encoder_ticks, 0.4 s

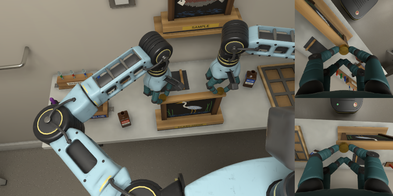R joints 93 23 -90 96 -87 91 162, 451 -35 184, 0 0 -100, -2 100 0, 19, tips 18 -17 130, 19 17 131, -19 5 130, -19 -5 130. L joints 82 47 -76 110 -92 99 -163, 446 167 185, 0 0 -100, -71 70 0, 19, tips 19 17 130, 19 -18 131, -19 -6 131, -19 4 131. Torso joints 713. Base. Camera 11 199 894, 51 1 -86, -10 -99 -7
3112,2312,1029,3145,1061,3086,3893,19,18,-17,130,19,17,131,-19,5,130,-19,-5,130,2979,2584,1183,3295,997,3176,195,19,19,17,130,19,-18,131,-19,-6,131,-19,4,131,713,0,0,2048

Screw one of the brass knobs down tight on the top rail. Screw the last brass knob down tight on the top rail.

3112,2313,1029,3145,1061,3087,3898,23,18,-21,130,19,21,131,-19,9,130,-19,-9,130,2980,2584,1183,3296,996,3177,193,23,19,21,130,19,-21,131,-19,-10,131,-19,8,131,713,0,0,2048
